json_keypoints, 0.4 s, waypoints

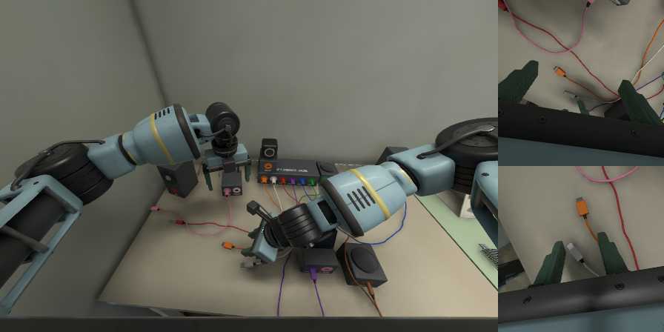R 340 0 99, 20 50 -84, 93 -37 0, 45. L 487 64 210, 0 0 -100, 31 -95 0, 110. Base. Head 0 40. Camera 113 0 591, 76 0 -64, 0 -100 0
{"right": {"points": [316.5, -60.2, 200.1, 309.9, 11.5, 98.9, 370.1, -12.3, 98.8]}, "left": {"points": [487.5, 64.4, 329.8, 507.3, 2.2, 210.0, 467.1, 125.5, 209.6]}, "base": [0.0, 0.0, 0.000], "head": [0.001, 0.701]}

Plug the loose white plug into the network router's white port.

{"right": {"points": [327.7, -72.1, 183.5, 291.8, -5.4, 84.8, 357.2, -2.9, 84.4]}, "left": {"points": [487.5, 64.4, 329.6, 507.4, 2.1, 209.8, 467.0, 125.7, 209.4]}}
